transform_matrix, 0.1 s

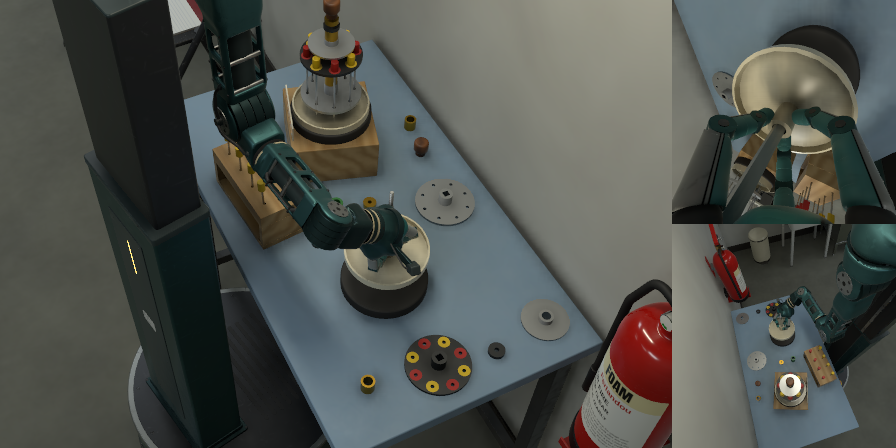R 212 -248 128, 39 24 -89, -83 51 -23, 24, tips 0 -22 153, 17 10 152, -16 9 152. Base. Camera -499 -1004 1503, 38 49 -79, 79 -61 1
matrix: -0.397 -0.832 0.387 0.212 -0.828 0.507 0.239 -0.248 -0.395 -0.225 -0.891 0.128; gripper: 0.024; thumb: 0.000 -0.022 0.153; index: 0.017 0.010 0.152; middle: -0.016 0.009 0.152
base: 0.000 0.000 0.000

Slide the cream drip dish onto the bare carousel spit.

matrix: -0.396 -0.831 0.390 0.212 -0.828 0.507 0.239 -0.248 -0.396 -0.228 -0.890 0.090; gripper: 0.009; thumb: 0.000 -0.007 0.146; index: 0.006 -0.001 0.146; middle: -0.004 -0.003 0.144
